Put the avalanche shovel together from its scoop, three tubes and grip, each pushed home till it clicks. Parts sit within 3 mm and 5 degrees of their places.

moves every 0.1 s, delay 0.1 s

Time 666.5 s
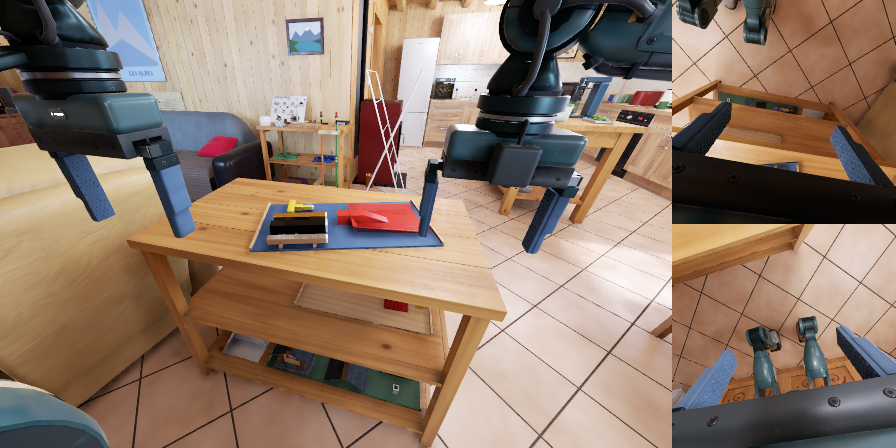C530 R542542314500600499596500471110e598499265 L446534310500600499404501529110e386497268

hold
B503501501
B510505502
B520511503
B531516505
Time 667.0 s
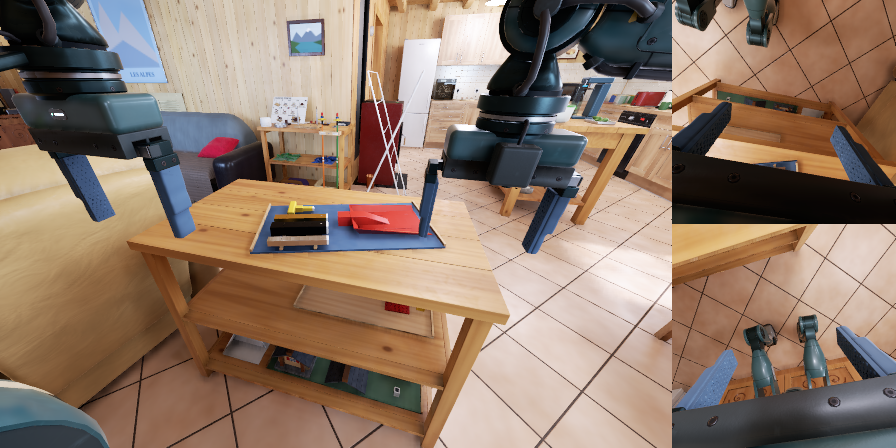C530 R542542314500600499596500471110e598499265 L446533310500600499404500529110e386497267

B540521507
B547525509
B552528510
B556530511
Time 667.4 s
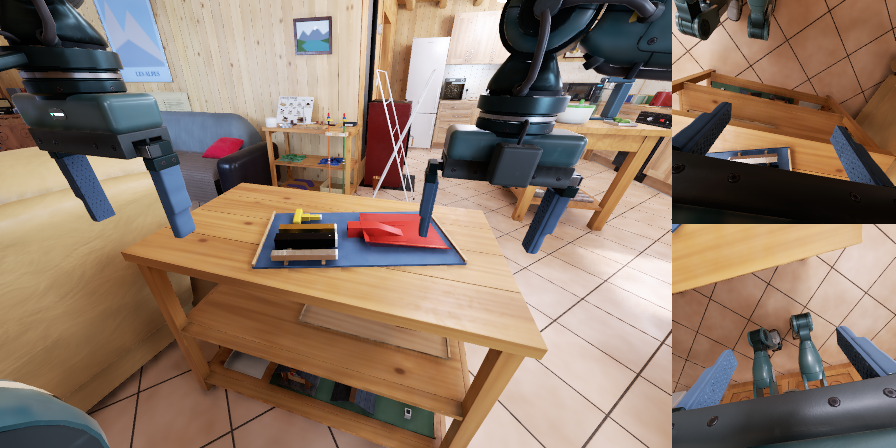C530 R542542314500600499596500471110e599499262 L446533310500600499404500529110e387497265

B558531511
B559531510
B557530510
B553528510
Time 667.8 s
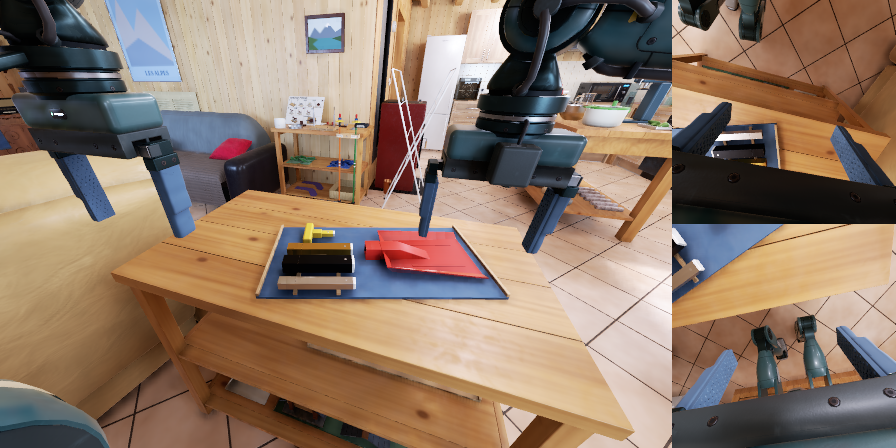C530 R542542314500600499596500471110e599499262 L446534310500600499404501529110e387497264

B548525509
B541521508
B533517506
B524513504
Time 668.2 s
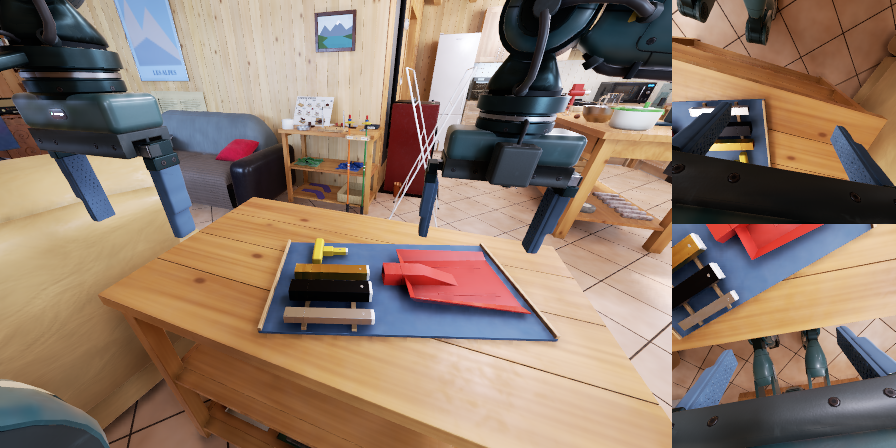C531 R542542314500600499596500471110e599499263 L446534310500600499404501529110e387497266

B514507502
hold
hold
hold
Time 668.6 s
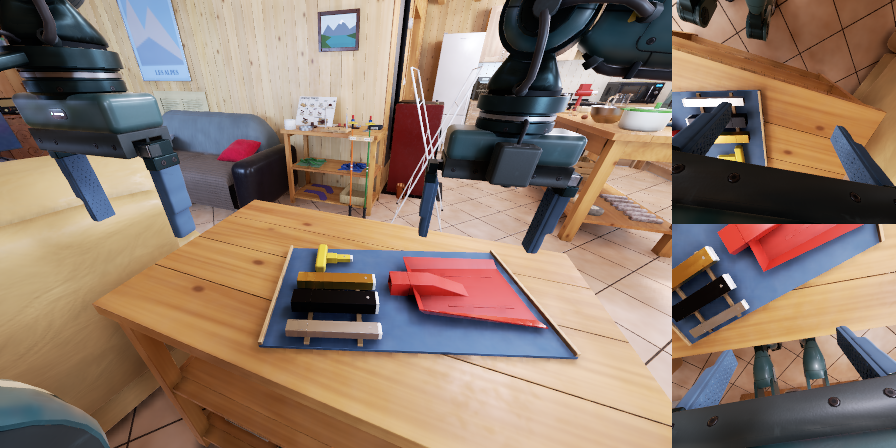C530 R542542314500600499596500471110e598499266 L446534310500600499404501529110e386497268

hold
hold
hold
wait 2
L498501501500498499500
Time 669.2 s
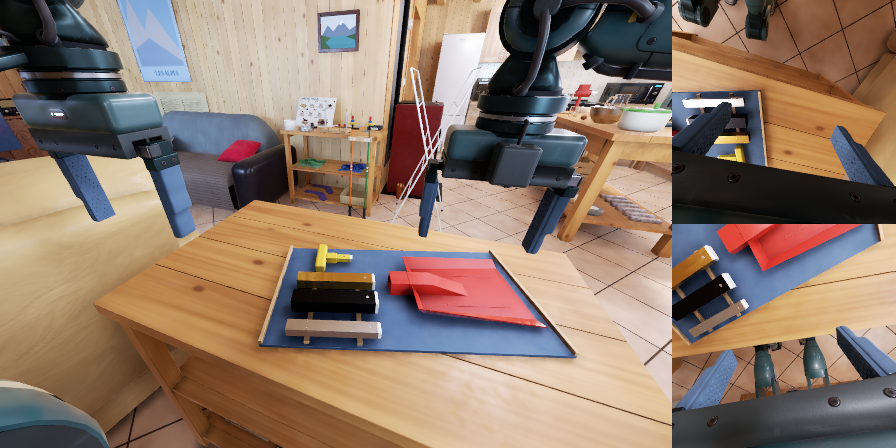C530 R542542314500600499596500471110e598499265 L446534310500600499404501529110e386497268

L496502503500494497500
L494503505501491496500
L492504507501488495500e492509495
L491505509500485493500e491511493
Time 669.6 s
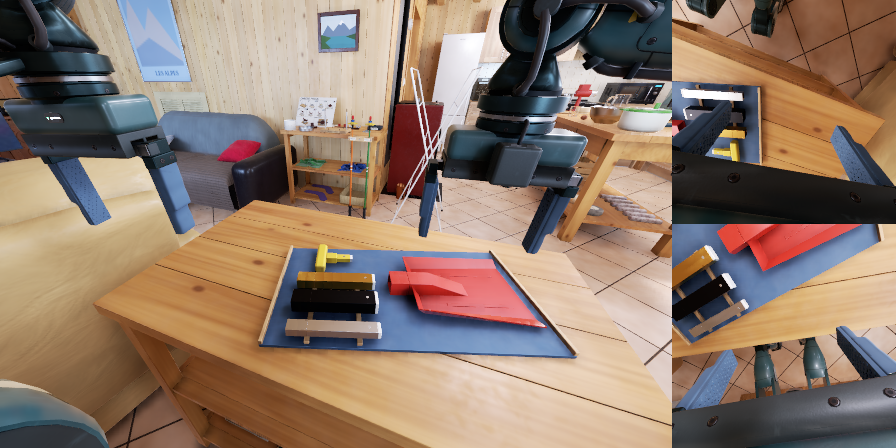C530 R542542314500600499596500471110e598499265 L444534311505600500402505520110e384499267

L490507510500483491500e489516494
L489510512500481490500e487521495
L489512513499479490500e487523496
L490514514497477489500e487527498
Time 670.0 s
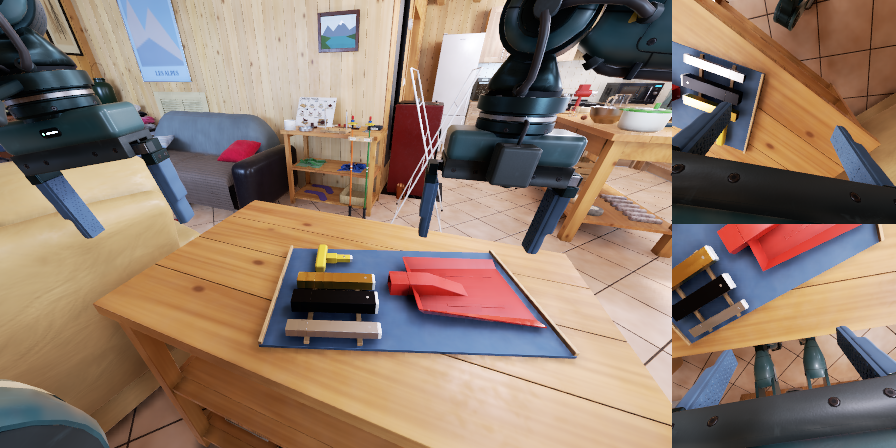C530 R542542314500600499596500471110e598499265 L439538316518598503402518493110e379506265

L493517515496477487500e488530501
L496520517495476486500
L499521518493476487500
L504523519492477487500e494533510
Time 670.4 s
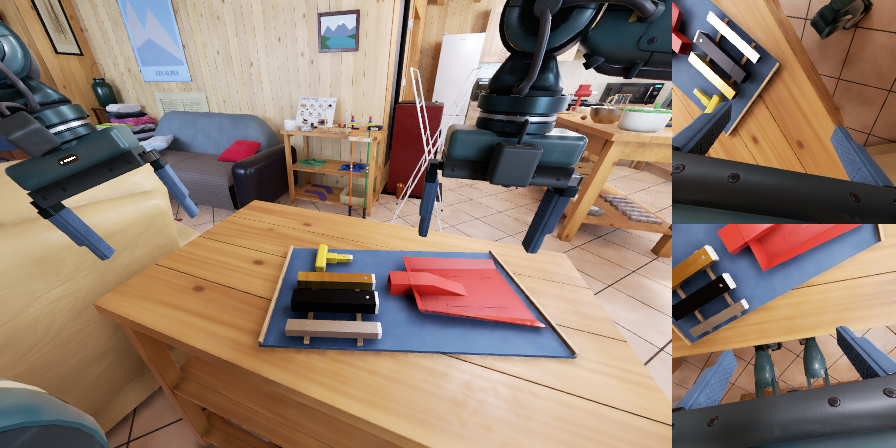C530 R542542314500600499596500471110e598499265 L437545323536593505416534458110e374519265

L510524519491479487500e496537515
L516525519489480487500e499535518
L522525519488481488500e502529520
L528524518487482490500e506528524
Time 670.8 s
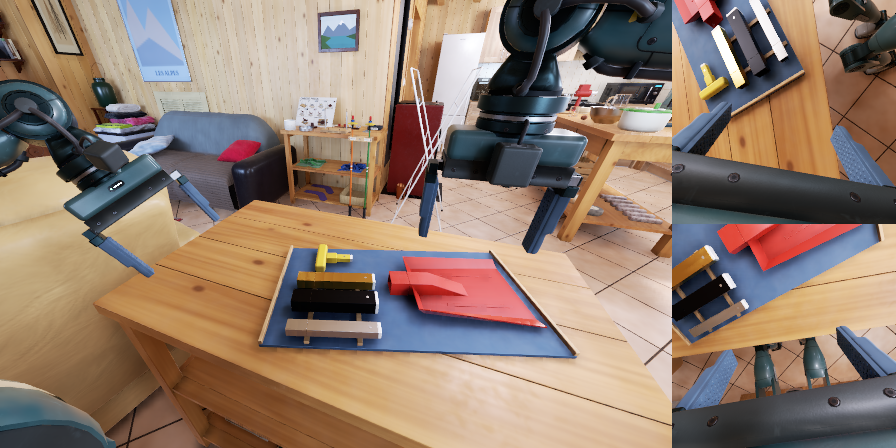C530 R542542314500600499596500471110e598499265 L442556331551586505441539429110e372533270

Re500499500 L533523517487484492500e509525527
L537522515487486493500e512520530
L541518513487487495500e515516531
L543518510487489497500e517512531
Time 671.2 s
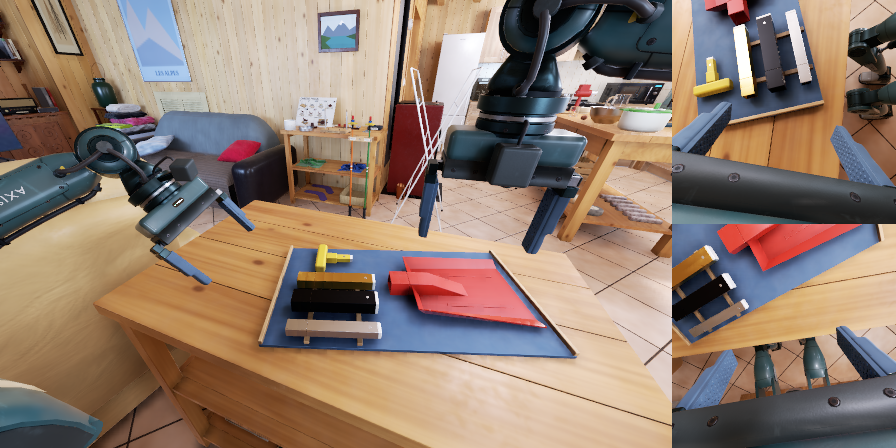C530 R542542314500600499596500471110e598499265 L457565338560580501463529412110e376544282

L542516508489490499500e518504530
L541514506490491500500e519502528
L538511504491491502500e519499526
L536512502492492503500e520493525
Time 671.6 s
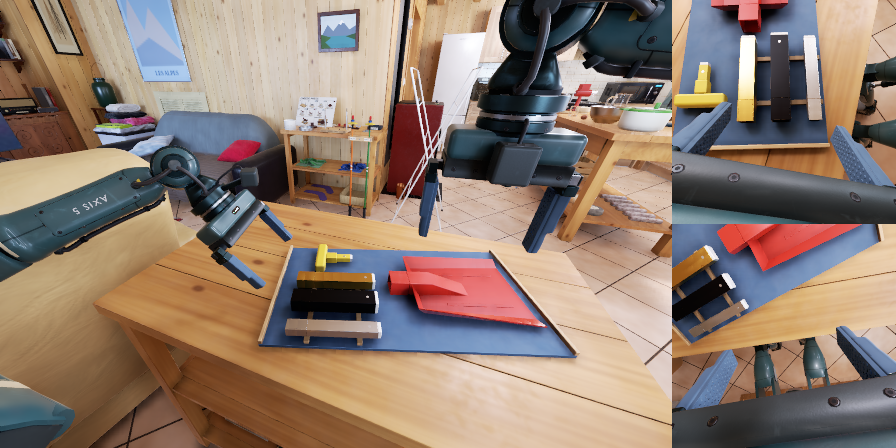C530 R542542314500600499596500471110e598499265 L475571341561579496477513404110e384548295

L533511501494493504500e520491523
L529509500496493504500e518491519
L524508500497494504500e516490516
L520507500498494505500e515489514
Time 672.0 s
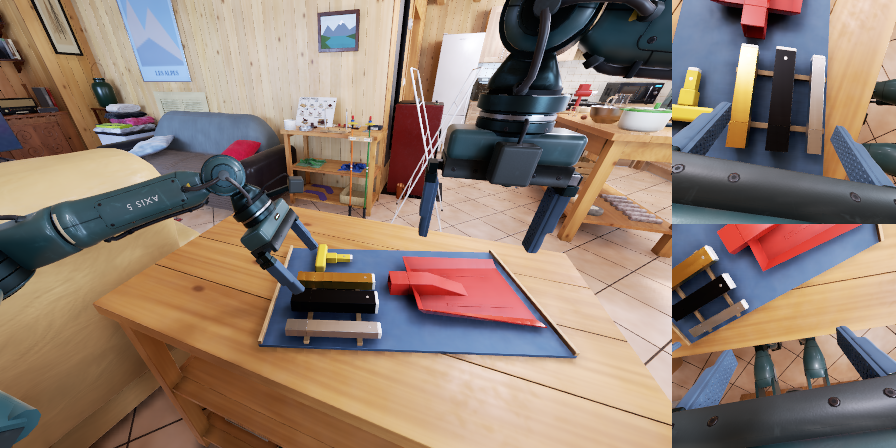C530 R542542314500600499596500471110e598499265 L489576341556582495487504401110e393544305

Re500499500 L516506501498495504500e513489511
L513505500499496504500e511490509
L509504501499497503500e510491507
L506502500500497502500
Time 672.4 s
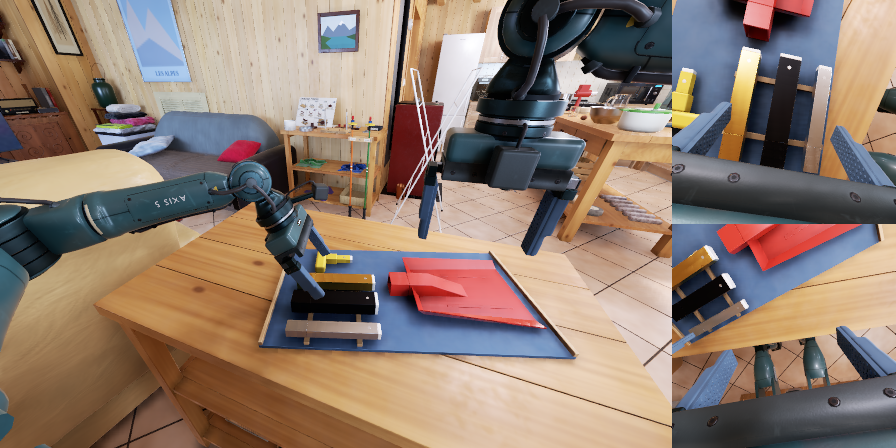C530 R542542314500600499596500471110e598499265 L495579341551586497494500400110e399541310

L504502500500498501500
hold
hold
hold
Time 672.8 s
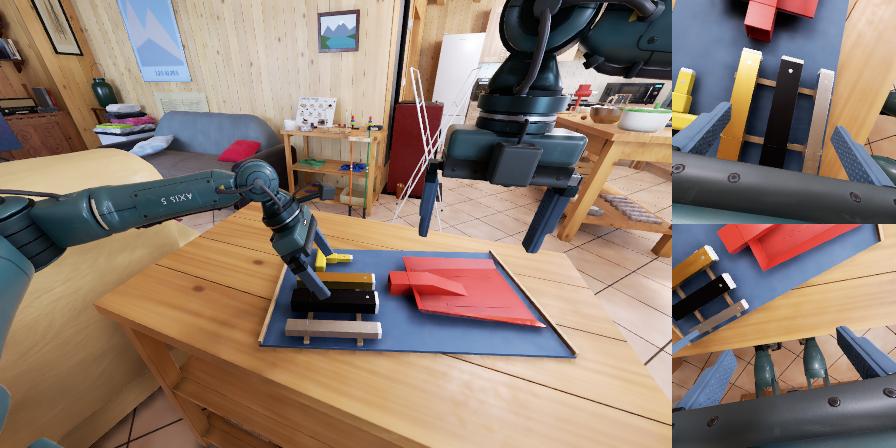C530 R542542314500600499596500471110e598499265 L497579341550587498496500400110e401538312

R505508510500509503460 L500499500500500500460
R511516521500518506500 L500499500500500500460
R517524531499526508500 L500500500500500500460
R520527536498530510500 L500500500500500500460
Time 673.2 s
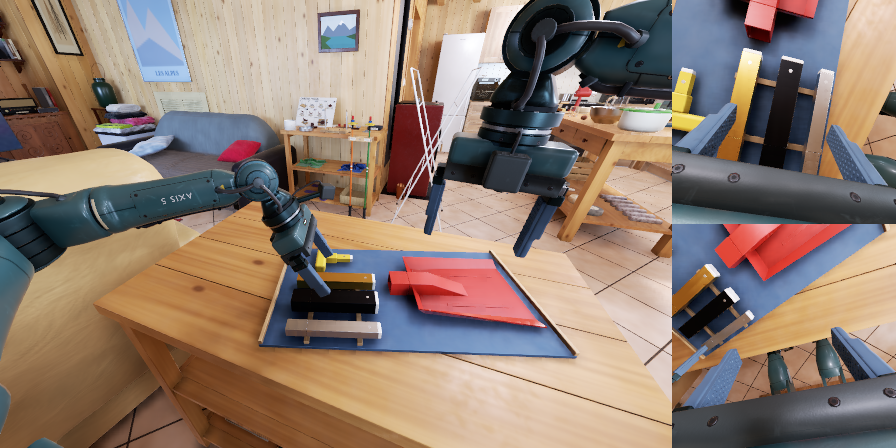C530 R545546320494600500589505455095e600501266 L497579341550587498496500400095e401538312

R521529539496533511500 L500500500500500500468
R522530540495534512500 L500500500
R521530540494534512500e500521512
R521531540493534511500
